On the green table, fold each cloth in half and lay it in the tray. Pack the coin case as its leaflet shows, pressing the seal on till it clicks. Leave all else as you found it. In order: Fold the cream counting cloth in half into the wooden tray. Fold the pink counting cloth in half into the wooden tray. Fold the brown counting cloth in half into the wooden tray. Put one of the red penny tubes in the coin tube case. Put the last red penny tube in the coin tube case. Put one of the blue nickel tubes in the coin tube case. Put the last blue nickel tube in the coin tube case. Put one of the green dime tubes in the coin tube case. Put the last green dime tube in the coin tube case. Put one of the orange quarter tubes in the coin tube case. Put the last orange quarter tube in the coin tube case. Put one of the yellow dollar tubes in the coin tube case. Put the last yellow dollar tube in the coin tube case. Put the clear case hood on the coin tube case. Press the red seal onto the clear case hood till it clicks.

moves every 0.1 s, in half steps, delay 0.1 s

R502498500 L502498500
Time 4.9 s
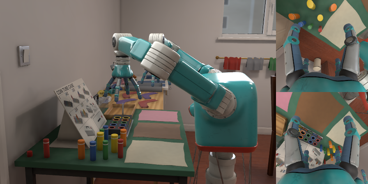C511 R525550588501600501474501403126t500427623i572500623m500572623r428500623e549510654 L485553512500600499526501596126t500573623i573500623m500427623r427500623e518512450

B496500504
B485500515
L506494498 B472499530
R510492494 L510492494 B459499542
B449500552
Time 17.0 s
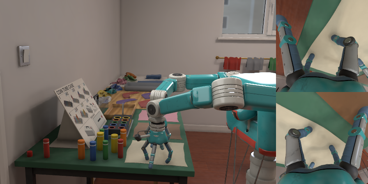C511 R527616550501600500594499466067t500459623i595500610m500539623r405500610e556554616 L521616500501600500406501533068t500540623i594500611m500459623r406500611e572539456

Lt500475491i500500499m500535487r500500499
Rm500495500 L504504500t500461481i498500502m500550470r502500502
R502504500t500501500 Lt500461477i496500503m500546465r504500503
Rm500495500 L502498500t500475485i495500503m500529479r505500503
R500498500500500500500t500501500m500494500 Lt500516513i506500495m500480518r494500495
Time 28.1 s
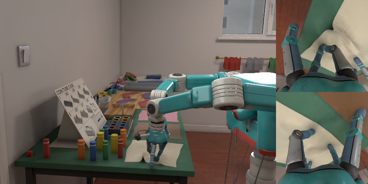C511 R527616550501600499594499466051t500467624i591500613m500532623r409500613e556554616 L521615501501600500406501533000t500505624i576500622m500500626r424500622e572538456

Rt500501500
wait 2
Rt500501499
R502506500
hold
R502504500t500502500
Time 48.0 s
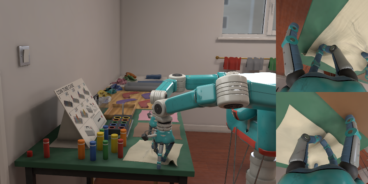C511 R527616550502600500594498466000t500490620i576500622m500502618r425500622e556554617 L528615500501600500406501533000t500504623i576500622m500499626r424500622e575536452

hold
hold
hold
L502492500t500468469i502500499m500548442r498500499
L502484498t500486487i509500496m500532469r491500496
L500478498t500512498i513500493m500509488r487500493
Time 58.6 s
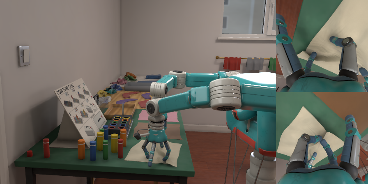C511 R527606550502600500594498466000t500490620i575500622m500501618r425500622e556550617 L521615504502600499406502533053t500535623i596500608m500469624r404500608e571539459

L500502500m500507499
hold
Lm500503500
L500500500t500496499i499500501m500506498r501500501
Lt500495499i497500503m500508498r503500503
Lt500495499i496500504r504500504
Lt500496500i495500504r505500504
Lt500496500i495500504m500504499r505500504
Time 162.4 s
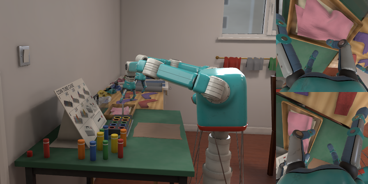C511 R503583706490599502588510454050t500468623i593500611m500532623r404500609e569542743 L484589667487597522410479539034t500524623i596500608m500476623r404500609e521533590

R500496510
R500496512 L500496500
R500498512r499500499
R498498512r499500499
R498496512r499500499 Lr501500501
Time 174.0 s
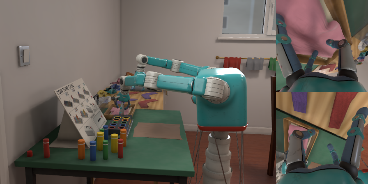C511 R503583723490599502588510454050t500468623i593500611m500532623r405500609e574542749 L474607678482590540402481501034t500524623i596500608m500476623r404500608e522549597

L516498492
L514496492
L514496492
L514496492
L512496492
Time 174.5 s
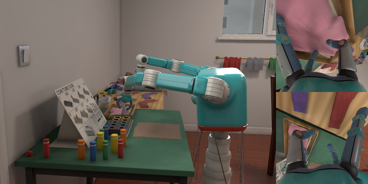C511 R503583723490599502588510454050t500468623i593500611m500532623r405500609e574542749 L478607677482590540402480501034t500524623i596500608m500476623r404500608e520546592

hold
hold
hold
L500488500
L498476500498500500500
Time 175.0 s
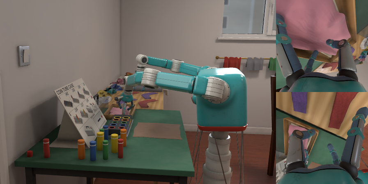C511 R503583723490599502588510454050t500468623i593500611m500532623r405500609e574542749 L479607676482590540402481501034t500524623i596500608m500476623r404500608e519545590

L496464500496502504500
L498456500494504506500
L498452496492506510500
L498454490488508512500
L498456486488510512500
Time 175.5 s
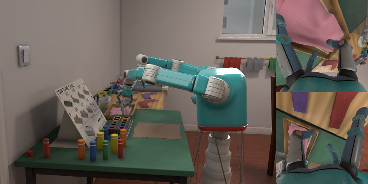C511 R503583723490599502588510454050t500468623i593500611m500532623r405500609e574542749 L478597675479591536403475505034t500524623i596500608m500476623r404500608e520540591

L498456482488510512500
L496456478488510512500
L496456476490508512500
L496466478492506510500
L498474480494506508500
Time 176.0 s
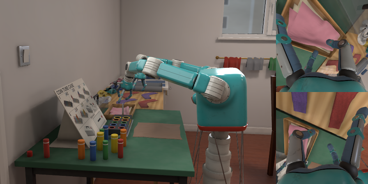C511 R503583723490599502588510454050t500468623i593500611m500532623r405500609e574542749 L476586670471591529407466516034t500524623i596500608m500476623r404500608e521531589

L500484490496504504500
hold
hold
hold
R508496496500498498500 L522494492496502498500t500504500m500496500
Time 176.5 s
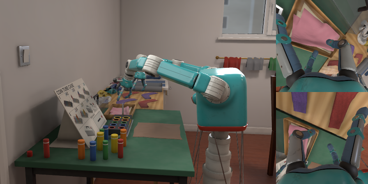C511 R503583723490599502588510454050t500468623i593500611m500532623r405500609e574542749 L476584668470591527409464519034t500524623i596500608m500476623r404500608e521529588

R516496494500496496500 L546488484492502496500t500508500m500492500
R524494490500492496500 L568484475488504492500m500493500
R528496486498492494500 L582484469484506490500
R530496482498492492500 L584486463482506488500
R530496480498490492500 L578486459482506488500
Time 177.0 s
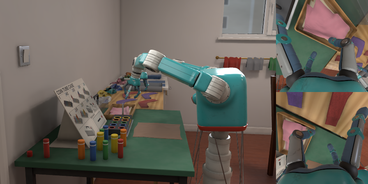C511 R508583720494600501591506459050t500468623i593500611m500532623r405500609e576542750 L491581662476595519408472526049t500531623i596500608m500469623r404500608e522522583

R532498476498490492500 L572490457482506488500
R532498472500492494500 L566492457484506488500
R532498466500494496500 L558496454488504488500
R534498460 L552498448492502490500e502478462
R534502446 L545500438494502492500
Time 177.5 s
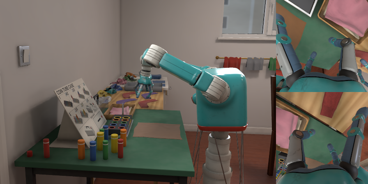C511 R516583712500600500594501466050t500468623i593500611m500532623r405500609e577542751 L509580650487599506407486533050t500532623i596500608m500468623r404500608e523516577

R531504432 L539502428496500494500
R529506420e480496484 L533506416498500492500
R529508412 L529508408496500492500
R527508406 L525510406496500492500
R525512402 L521512408496500494500
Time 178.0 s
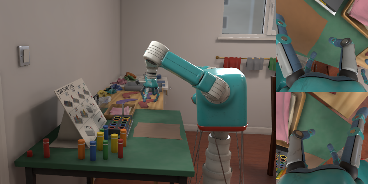C511 R524585692500600501594501466050t500468623i593500611m500532623r405500609e573542747 L518582628493600503406493534050t500532623i596500608m500468623r404500608e522512559

R523512402 L519512410496500494500
R521512404 L517512414496500492500
R519512410498500500500 L515512420
R515514414 L513514428498500496500
R513514416e464502440 L513518434e518506440
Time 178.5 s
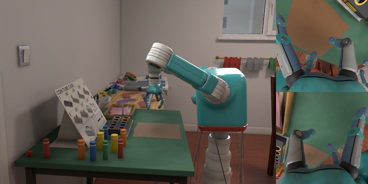C511 R529589669500600500594500466050t500468623i593500611m500532623r405500609e561544734 L523586607499600501406498534050t500532623i596500608m500468623r404500608e524513537

R511516418e465502434 L513520436
R511518418e469506436 L513520438
R509522418 L512524440
R507522418 L508528440
R507524416 L508530442
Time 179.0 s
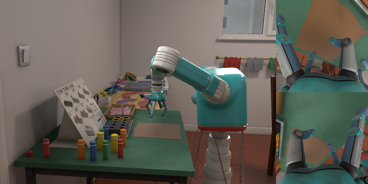C511 R532595645500600500594500466050t500468623i593500611m500532623r405500609e552546716 L526593588500600500406500534050t500532623i596500608m500468623r404500608e530517521

R505526416 L508530446
R503526418500500498500 L504530450
R499520432 L502526460
R500516450 L502520470
R502508474 L500508484
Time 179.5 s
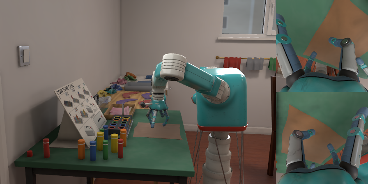C511 R533602624501600501594499466050t500468623i593500611m500532623r405500609e547550696 L527602575500600500406500534050t500532623i596500608m500468623r404500608e536523508

R502500492
hold
hold
L502498500
R502498500 L502500500
R502506500 L502506502
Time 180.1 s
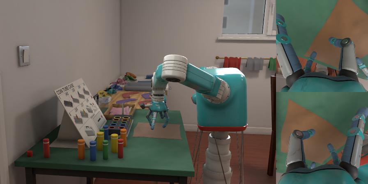C511 R533603622501600500594499466050t500468623i593500611m500532623r405500609e547550693 L527602573500600500406500534050t500532623i596500608m500468623r404500608e537524507

R502516502 L504514502
R504526502 L504526504500500498500
R506532504500498502500 L506532504e484508514
R506536504 L506534504
R504534504e500514502 L504532504
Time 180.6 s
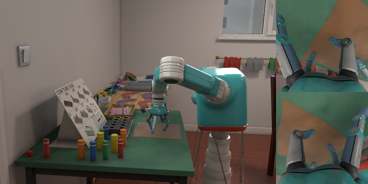C511 R533608622501600500594500466050t500468623i593500611m500532623r405500609e547554694 L527608574501600500406501534050t500532623i596500608m500468623r404500608e534525509

R506528502 L504528504
R504518500 L504520502
R502510500 L504510502
hold
hold
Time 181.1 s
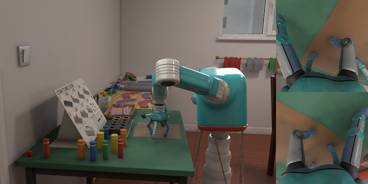C511 R534615623500600500594500467050t500468623i593500611m500532623r405500609e547557694 L528615575501600500406501534050t500532623i596500608m500468623r404500608e531528511

R502496500
hold
R502498500 L500498500
R502502500 L500500500
R502504500 L502502500
R500504500 L502504500
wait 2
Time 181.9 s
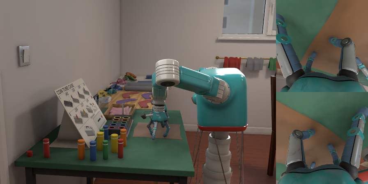C511 R534616623500600500594500467050t500468623i593500611m500532623r405500609e547557694 L528616575500600500406500534050t500532623i596500608m500468623r404500608e530529511

L500502500
hold
hold
hold
R500502500
R500502500500500500500
hold
Rm500501501
L502500500
Lt500500501
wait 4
Rt500505500m500495500r499500499 Lt500494500m500505500
hold
Rt500505500 Lt500493500
R502502500t500506500m500499500 Lt500499499m500506500
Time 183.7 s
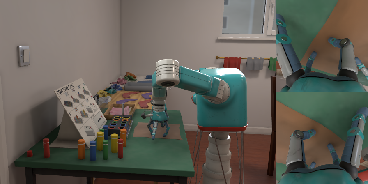C511 R534615623501600500594499467048t500470623i593500611m500532623r405500610e547557694 L528615575500600500406500534048t500531624i596500608m500469623r404500608e530529511

Rt500506500 L504502498m500505500
R500500500 Lm500505500
Rt500505498m500494498r499500499 Lm500506500
R502502500t500507497i501500499m500488497r501500501 Lm500506500
Rt500509496i497500502m500484495r504500504 Lm500506500
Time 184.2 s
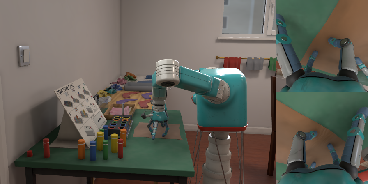C511 R534615623500600500594500467042t500476624i593500611m500531623r405500610e547557694 L528615575500600500406500534041t500530623i596500608m500475624r404500608e530529511

Rt500507497i495500504r506500505 Lt500496499m500505498
Rt500505498i495500504m500491497r506500505 Lt500492498i499500501m500511496r503500502
Rt500503499i497500502m500495499r505500504 L498500500t500490497i496500503m500515494r505500504
Rt500496503i509500492m500505504r494500494 Li495500504m500512495r505500504
Rt500498504i510500492m500504505 Lt500494498i495500504m500508497r505500504
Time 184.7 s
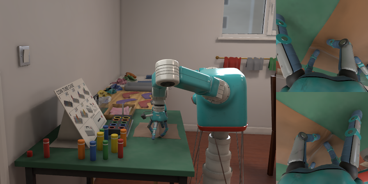C511 R534616623501600500594499467017t500485619i586500617m500515619r412500615e547557694 L528616575501600500406501534025t500523622i595500609m500484621r406500610e530529511

Rm500502504 Lt500496499i495500504r505500504
Rt500502502m500498502 Li495500504m500503500r505500504
Rt500504501m500497501 Lt500498500i494500504r506500504
Rt500505500m500495500 Lt500498500i494500504m500503499r506500504
Rt500506500m500494500 Lt500498500i494500503m500503499r506500504
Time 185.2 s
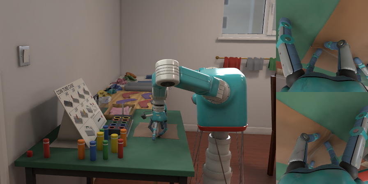C511 R534615623500600500594500467020t500484624i596500608m500518623r408500612e547557695 L528616575501600500406501534011t500516620i588500615m500492618r413500616e530529511

Rt500507499m500494499 L502500500t500502504i511500492m500496505r489500491
Rt500506499m500499499 Lt500501503
Rt500506499 Lt500500502i511500492m500497504r488500491
Rt500505500 Lt500497501m500502501
Rt500504500 Lt500497501m500503501
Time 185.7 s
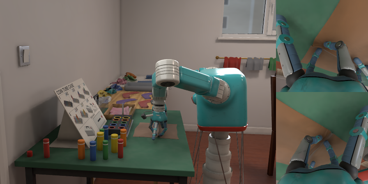C511 R534615623501600500594499467009t500493623i596500608m500515623r408500612e547557694 L528616575500600500406500534011t500515622i595500610m500491622r406500610e530529511

Rt500505500 Lt500496501m500504501
Rt500502499m500498499 Lt500495500m500505500
Rt500505497i499500501m500493497r497500497 Lt500494500m500500499
Rt500508495i496500503m500488495r499500500 L500502500t500493499
Rt500509495i493500505m500488495r503500502 Lt500496498m500505498
